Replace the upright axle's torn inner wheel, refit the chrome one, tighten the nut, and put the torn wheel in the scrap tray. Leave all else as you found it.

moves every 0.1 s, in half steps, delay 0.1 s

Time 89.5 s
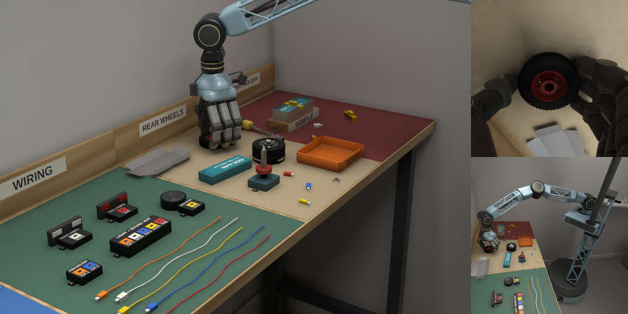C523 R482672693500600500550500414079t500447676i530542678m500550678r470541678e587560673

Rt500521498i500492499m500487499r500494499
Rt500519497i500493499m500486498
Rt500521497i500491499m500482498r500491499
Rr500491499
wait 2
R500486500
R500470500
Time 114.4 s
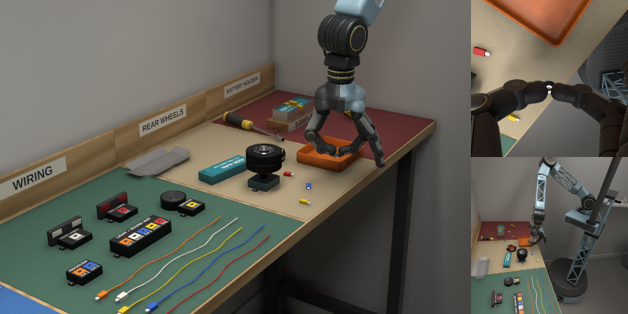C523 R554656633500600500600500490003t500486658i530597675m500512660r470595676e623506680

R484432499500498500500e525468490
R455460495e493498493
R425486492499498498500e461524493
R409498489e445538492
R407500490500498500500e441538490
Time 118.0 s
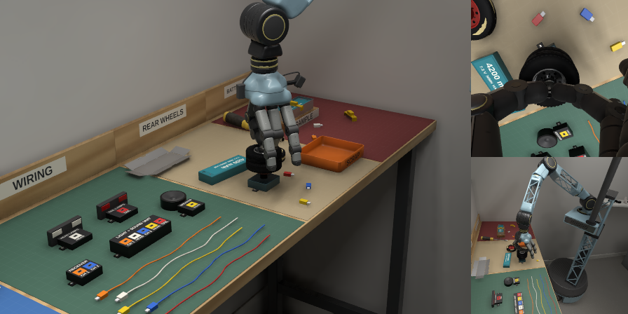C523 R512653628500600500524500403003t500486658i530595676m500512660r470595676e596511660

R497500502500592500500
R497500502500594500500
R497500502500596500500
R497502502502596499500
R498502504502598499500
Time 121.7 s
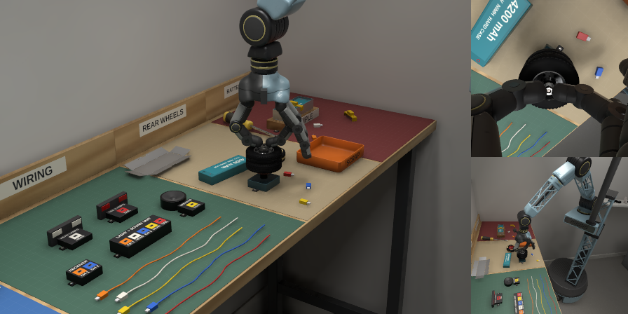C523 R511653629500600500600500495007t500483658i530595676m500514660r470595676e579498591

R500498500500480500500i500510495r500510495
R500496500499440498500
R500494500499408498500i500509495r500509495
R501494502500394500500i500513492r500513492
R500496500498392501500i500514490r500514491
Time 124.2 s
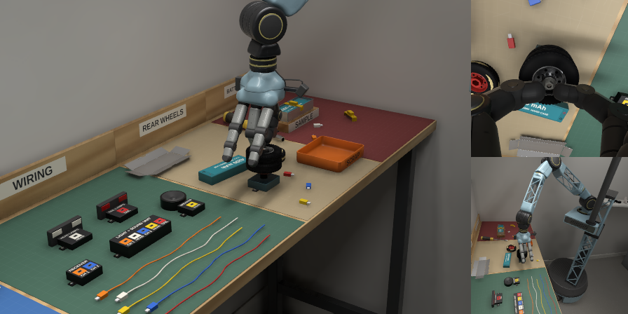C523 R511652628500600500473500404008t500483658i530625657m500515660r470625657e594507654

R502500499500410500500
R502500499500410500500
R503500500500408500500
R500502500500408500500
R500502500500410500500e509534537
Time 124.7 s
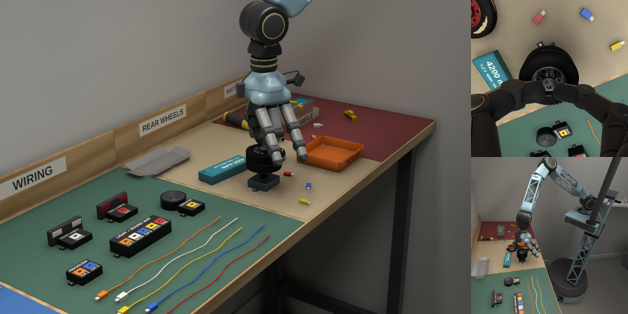C523 R511652628500600500556500417008t500483658i530625657m500515660r470625657e597514663

R503502500500412500500
R501502502500414500500
R500502500500414500500
R499504498500414500500t500501500m500499500
R500502500498442501500t500505500m500496500
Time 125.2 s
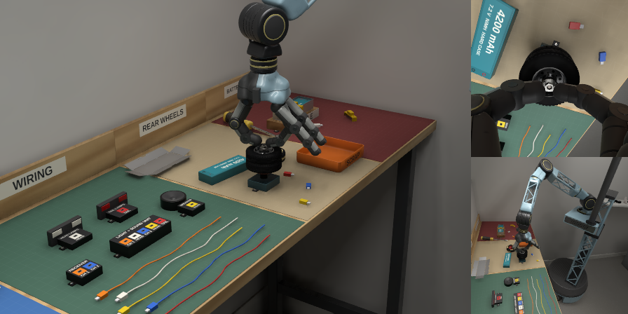C523 R511653628500600500599500485008t500483658i530625657m500514660r470625657e599522671

R502500499498478501500m500495500
R503500500500496500500t500505500m500495500
Rt500501500m500501500
Rt500501498i500499501m500497498r500499501
Rt500503497i500495504m500494496r500494505
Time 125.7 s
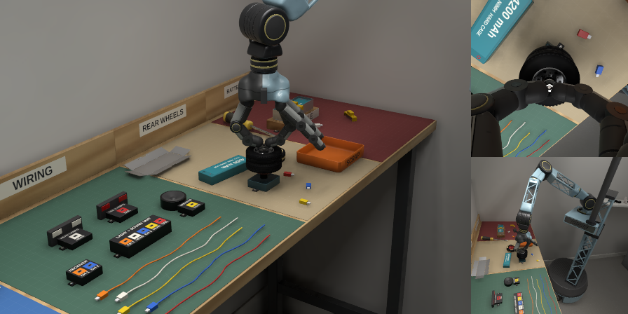C523 R512653628500600500600500495003t500486658i530625657m500512660r470624657e599523672

Rt500504497i500493506m500492496r500493506
R500500500500504500500i500493506r500492506
R500500500500530500500i500492506r500492506e499496496
R500500500500566500500i500492506r500492506
R500500500500584500500i500492506r500492505
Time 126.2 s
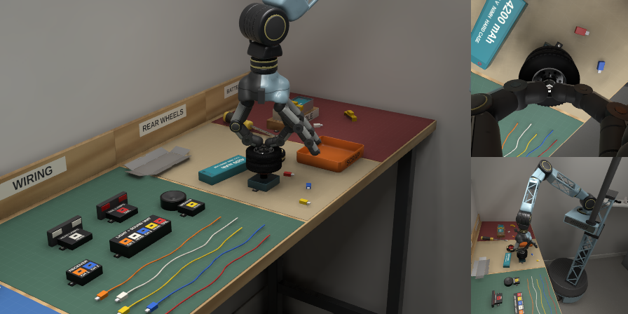C523 R512653628500600500596500472003t500486658i530614666m500512660r470613666e599521670

R499500498500588500500i500492505r500492505
R499500498500588500500i500492505r500492505e490474473
R499500498500590500500r500492505
R499500498500590500500i500494503r500492505
R499500498500590500500
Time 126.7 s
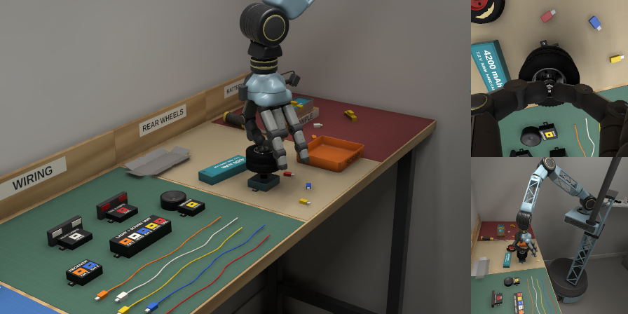C523 R511653628500600500543500410003t500486658i530603673m500512660r470601674e596513662

R499500498500592500500i500496502
R499500498500592500500i500495502r500499500
R499500498500592500500e488480466
R499500498499592498500
R500500500499594498500i500498501r500498501
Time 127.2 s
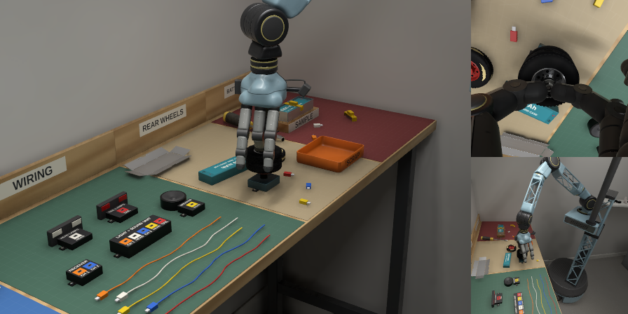C523 R511653628500600500459500409003t500485658i530596676m500511660r470598675e593506652

R500500500502596499500
R500500500502598499500
R500500500500598500500
R500500500500600500500
R500500500501600502500
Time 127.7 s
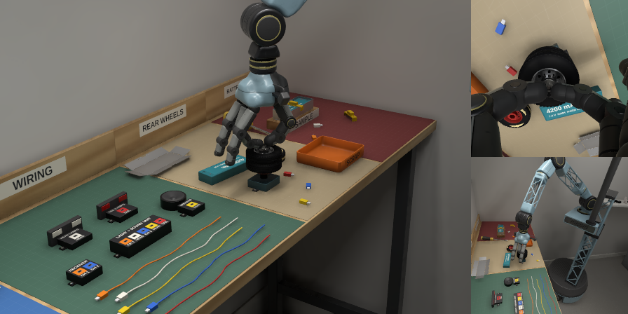C523 R511653628500600499402500478003t500485658i530595676m500511660r470596676e590500640

R500500500502600499500
R500500500502602499500
R500500500500604500500
R500500500501604502500
R500500500502604499500
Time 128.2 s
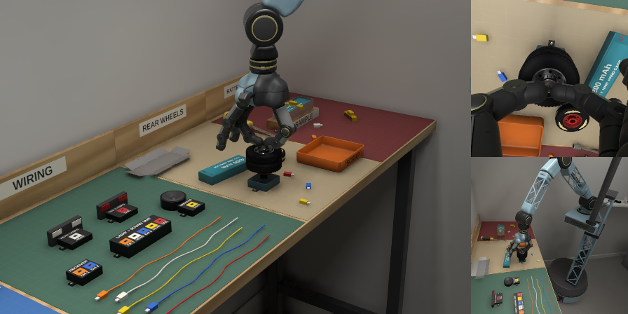C523 R511653628500600500427500568003t500485658i530595676m500511660r470596676e587496626

R500500500502604499500
R500500500500606500500
R500500500501608502500e489498449
R500500500502608499500
R499500498502608499500
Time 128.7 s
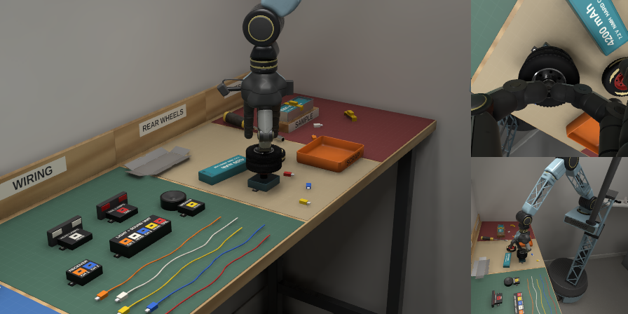C523 R511653628500600500518500598003t500485658i530595676m500511660r470596676e583495612

R500500497502608499500
R502500499502608499500
R502502499502608499500
R502502499502606499500
R502500499502604499500
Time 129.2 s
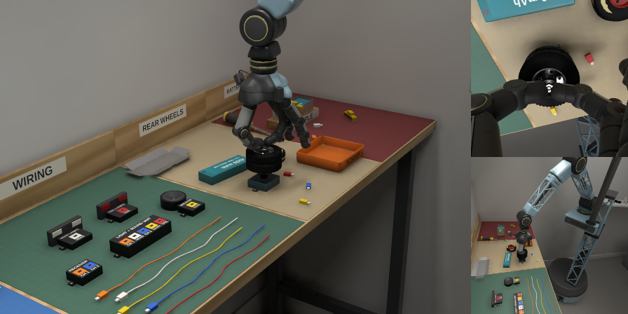C523 R511653628500600500593500537003t500486658i530595676m500512660r470596676e580497596

R499500498500592500500
R499500498501552502500
hold
R500500500502500499500
hold
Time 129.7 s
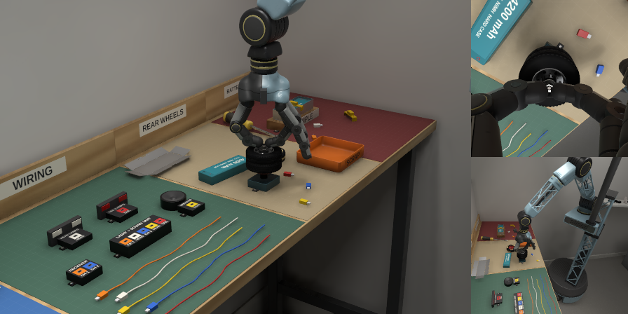C523 R511653628500600500600500494003t500486658i530595676m500512660r470596676e579498589

hold
Rt500503498m500495497
Rt500501500m500499500
Rt500499500m500501500
hold
Rt500498500m500501500
Rt500498500m500502500
Rt500498500m500503500
Rt500498500i500508496m500502500r500508496
R502500499500488500500i500517491r500517490
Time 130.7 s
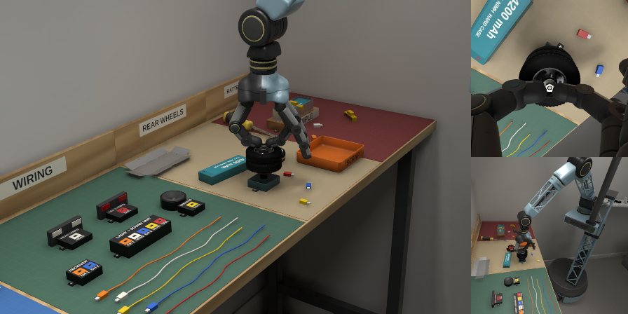C523 R511653628500600500600500495008t500484658i530595676m500515660r470596676e579498589

R502498499500448500500i500517490r500521487
R501496502498412501500i500516489r500516489e512484555
R500494503498396501500i500514489r500512490
R500494503500392500500i500511492r500508493
R500498500500392500500
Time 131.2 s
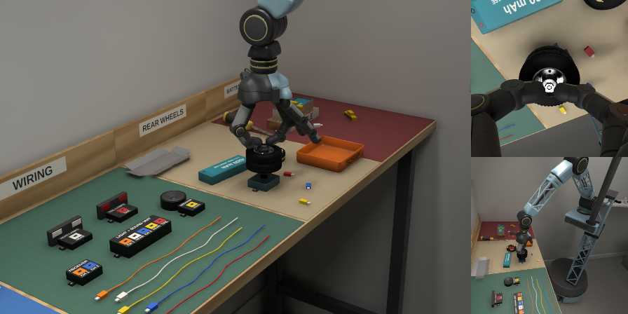C523 R511653628500600500582500557009t500483658i530620661m500515660r470620661e581495601

R500498500497392500500i500503498r500503498
R501498502497392500500
R500498500498392501500
R499500498500394500500
R500500500500394500500i500501499
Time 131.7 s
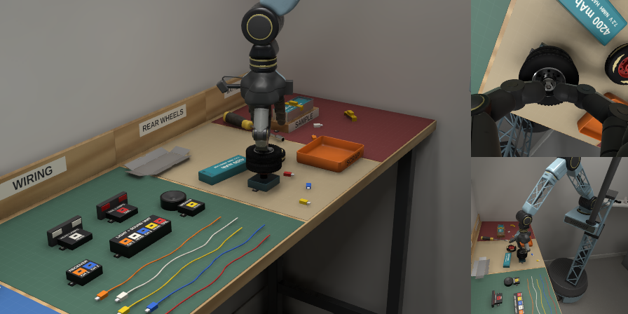C523 R511652628500600500494500600009t500483658i530623658m500515660r470625657e584495615

R500500500498392501500
R500500500497394500500
R500500500499396498500i500502498e513512560
R502500499500398500500
R502500499498398501500
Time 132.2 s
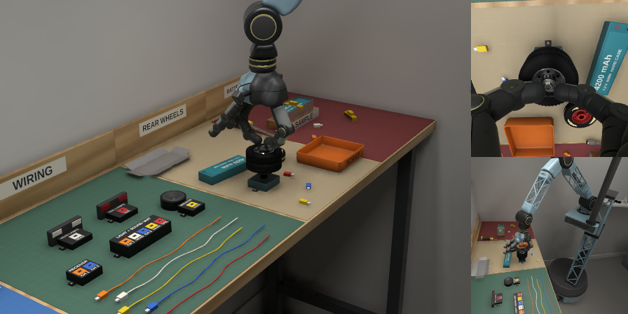C523 R511653628500600500413500549009t500483658i530623659m500515660r470624657e588497630

R502498499498398501500
R500500500500400500500i500503497
R500500500500402500500
R500500500500402500500
R503500500499402498500
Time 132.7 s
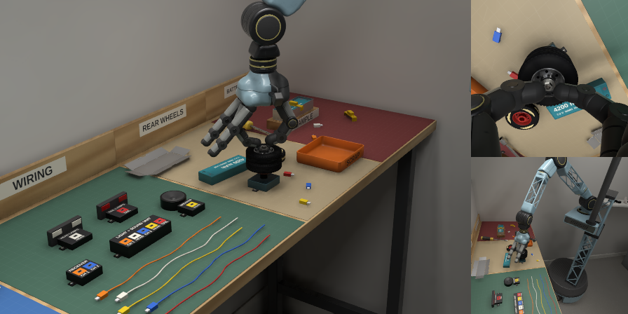C523 R511652628500600500410500457009t500483658i530623659m500515660r470624657e591501643

R502500499499402498500
R500500500500404500500
R502500499498406501500e515528548
R503500500498408501500
R501500502500408500500
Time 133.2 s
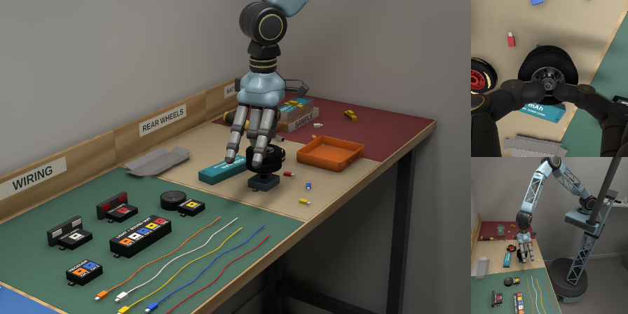C523 R511652627500600500478500402009t500483658i530622659m500515660r470624657e595508656

R502500499500408500500
R502500499500410500500
R501502502500410500500
R501502502500410500500e509534537
R502502499500412500500
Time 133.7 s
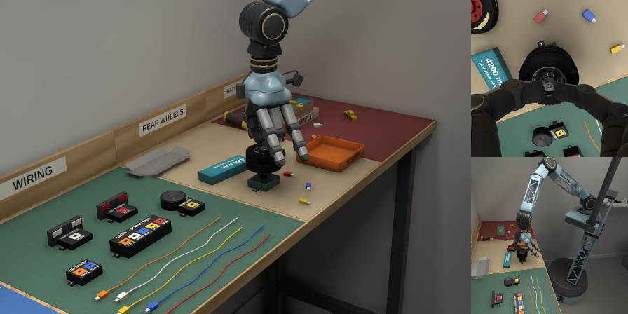C523 R511653628500600500560500420009t500483658i530622659m500515660r470624657e597516665

R500502500498412501500
R500502500500412500500
R501504502500414500500i500502498m500499500
R501502502500436500500t500504500m500496500e505526521
R502500499500470500500t500505500m500495500
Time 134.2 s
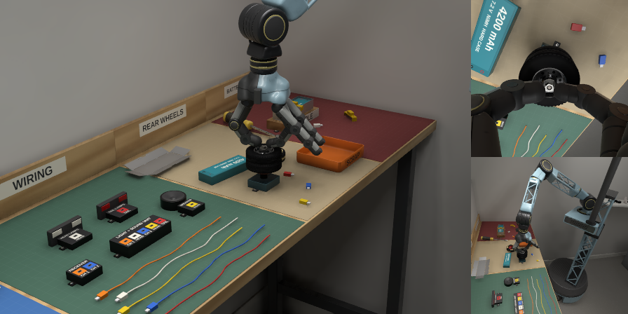C523 R512653628500600500599500488008t500483658i530622660m500515660r470624657e599524672

Rt500505500m500495500
Rt500501500m500499500
R500500500500524500500t500501498m500496497
R500500500500558500500t500502497i500499500m500494496r500497503
R499500498500580500500i500497502r500494505
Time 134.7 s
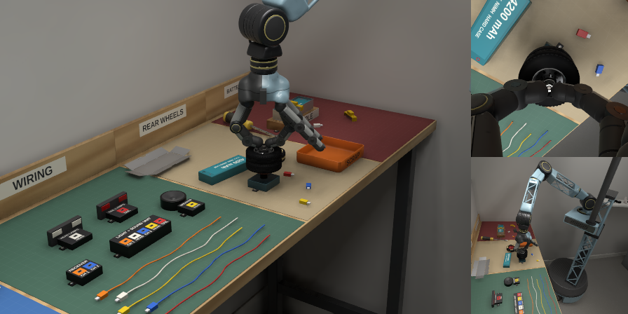C523 R512653628500600500598500483003t500486658i530621660m500512661r470624657e599522671

R500500497500586500500t500503498i500496503r500493506
R499500498500588500500i500497502m500493496r500492506e493474476
R500500500500588500500t500504498i500498501m500492496r500492506
R500500500500588500500i500499501r500492506
R500500500500588500500i500500499r500492505
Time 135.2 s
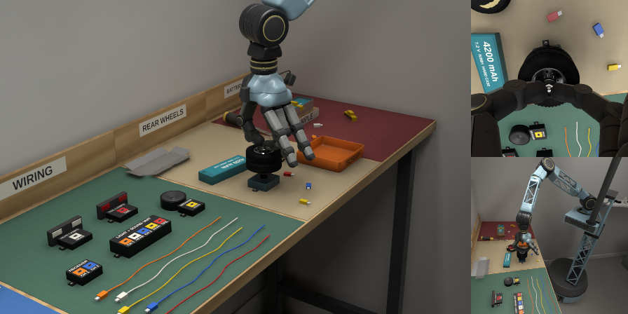C523 R511654628500600500555500416003t500485658i530608670m500512660r470613666e596514663

R500500500500588500500i500501499r500493505
R500500500500590500500t500505497i500499500r500495503e490476465
R499500498502592499500i500493504r500496502
R499500498502592499500r500499500
R500500500500594500500i500493504r500498501
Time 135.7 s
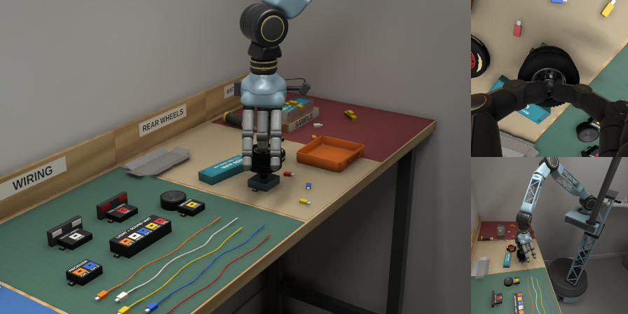C523 R511654628500600500473500404003t500485658i530605672m500511660r470604672e593507653

R500500500500594500500i500495502r500496502
R500500500500594500500
R500500500500596500500i500497501r500496502
R500500500500596500500i500496502r500496501e488482459
R500500500500598500500
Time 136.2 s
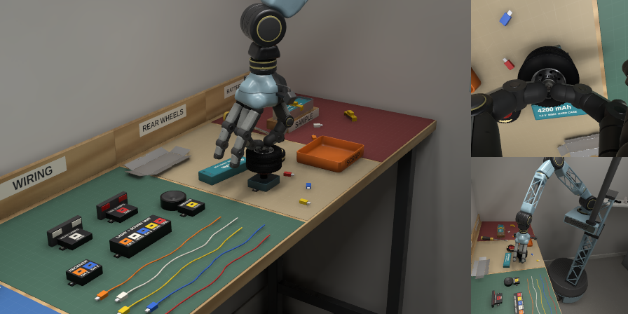C523 R511654628500600500408500461003t500485658i530598675m500511660r470600674e590501641

R500500500502600499500r500497501
R500500500502602499500
R500500497501602502500
R502500499501602502500
R499500498502602499500
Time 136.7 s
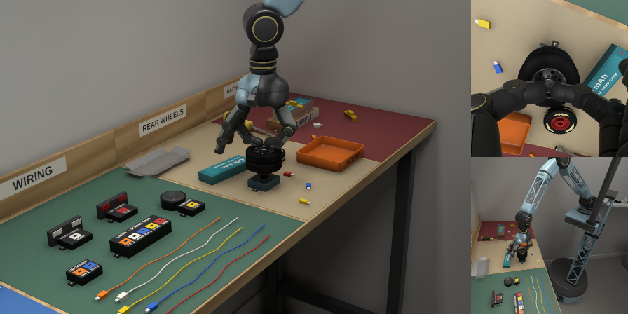C523 R511653628500600500415500552003t500485658i530595676m500511660r470596676e587497627

R499500498502604499500
R500500497500608500500
R502500499500608500500e490496451
R502500499502608499500
R502500499502608499500
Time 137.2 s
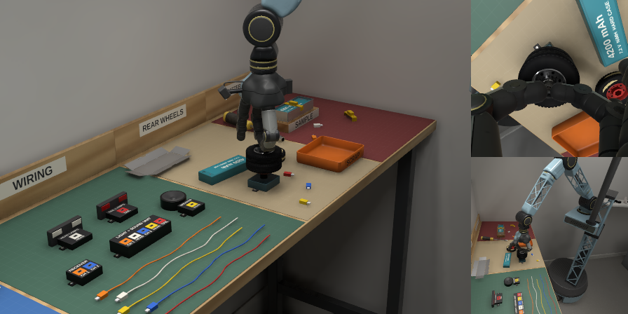C523 R511653628500600499498501600003t500485658i530595676m500511660r470596676e584495613

R500500497502608499500
R502500499502608499500
R500500497503608500500
R500500497503608500500
R499500498500606500500e488508452
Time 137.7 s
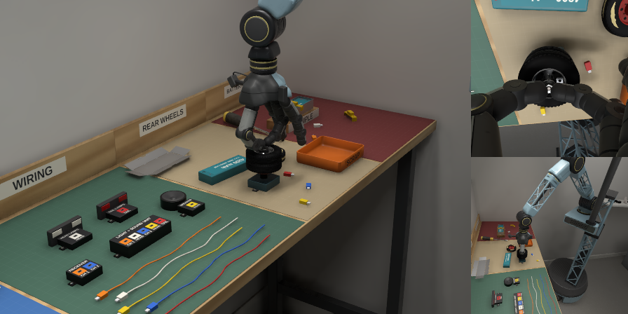C523 R511653628500600500584500554003t500486658i530595676m500512660r470596676e580496598

R499500498500602500500
R499500498502572499500
R499500498502530499500
hold
hold
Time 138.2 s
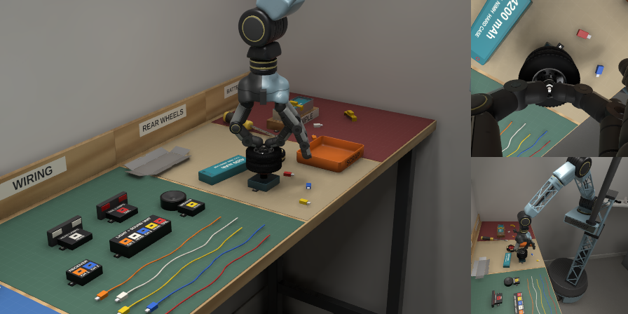C523 R511653628500600500600500494003t500486658i530595676m500512661r470596676e578498590

Rt500503498m500494497r500499500
Rt500501500m500499500r500499500
Rt500499500m500501500r500501500
Rr500501500
Rt500498500m500501500
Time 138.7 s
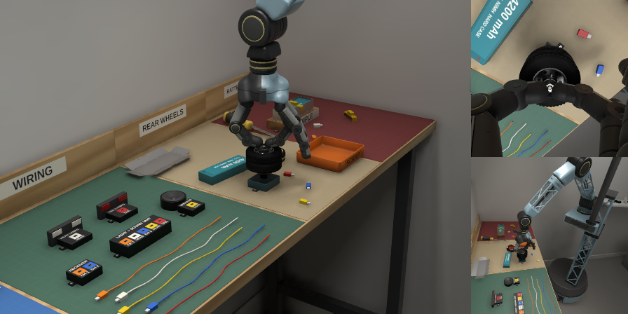C523 R511653627500600500600500494004t500486658i530595676m500513661r470596676e578498590

R503502500t500498500m500501500
Rt500498500m500502500
Rt500498500m500502500
R501498502500488500500i500515492r500514492
R501496502500448500500i500519489r500517491
R501496502498412501500i500519489r500516490
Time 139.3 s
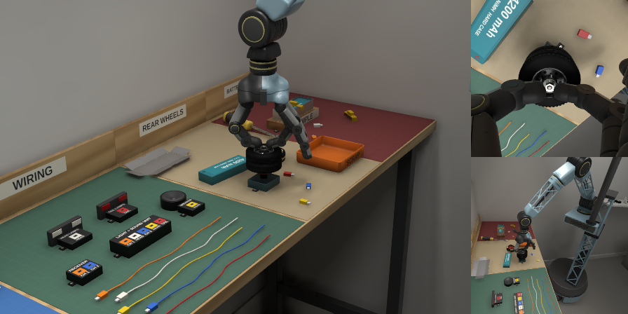C523 R511653628500600500600500503009t500483658i530602673m500515661r470603672e579497592

R501496502498396501500i500516489m500500499r500515489
R500494500500392500500i500511491r500512491
R499496498500392500500i500507494r500509493
R500498500497392500500
R501500502497392500500i500502498r500501499
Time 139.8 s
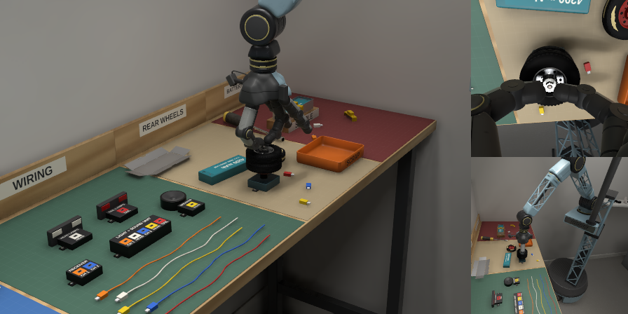C523 R511653628500600500553500585009t500483658i530623658m500515660r470623658e582495607

R501500502498392501500i500501499r500503497
R499500498500392500500e516502560
R500498500500394500500
R501500502498394501500
R500500500497394500500
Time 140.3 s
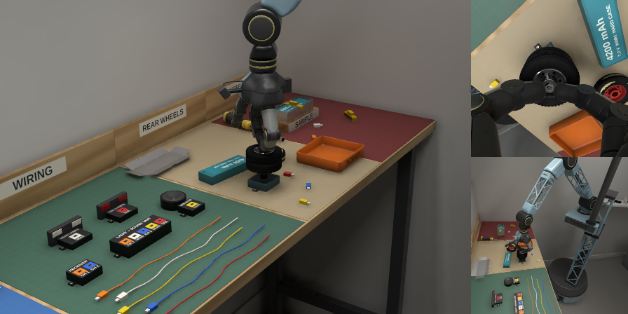C523 R511653628500600501455499589009t500483658i530625657m500515660r470622659e586495622

R500500500499396498500
R500500500500398500500
R502500499498398501500
R502498499498398501500
R500500500500400500500
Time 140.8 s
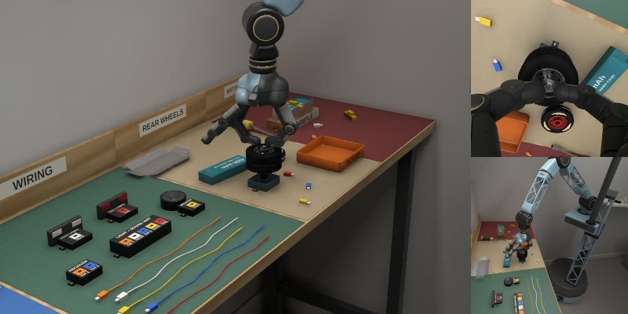C523 R511653628500600500401500512009t500483658i530625657m500515660r470622659e589499636

R502500499500402500500
R502500499499402498500
R501500502499402498500
R500500500500402500500
R502500499498404501500
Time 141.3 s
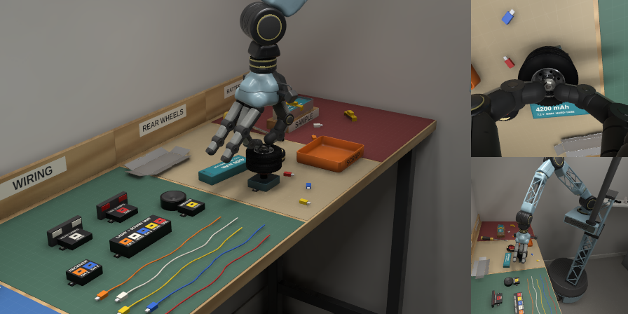C523 R511653628500600500431500427009t500483658i530625657m500515660r470622659e592504648

R503500498498406501500e513528550
R501500502500408500500
R501500502500408500500
R500500500500408500500
R502500499500410500500
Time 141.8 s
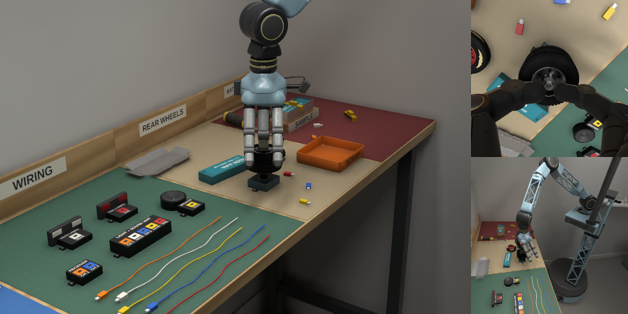C523 R511653628500600500513500401009t500483658i530625657m500515660r470622659e596511660

R501502502500410500500
R502502499500410500500e509536537
R501502502500412500500
R501504502500412500500
R500502500498412501500
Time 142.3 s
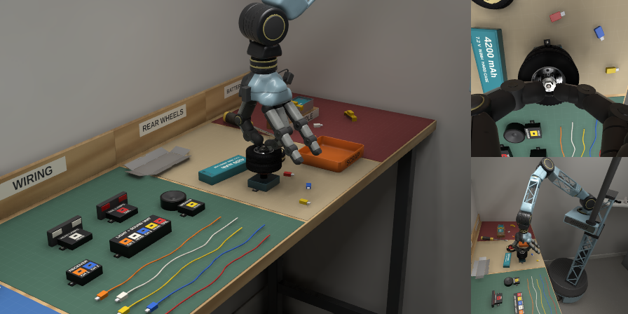C523 R512653628500600500583500444009t500483658i530625657m500515660r470622659e598520669

R502502499500414500500r500503497
R501502502500436500500t500503500m500496500
R502502499500470500500t500505500m500495500
Rr500503497
R500498500t500504500m500499500
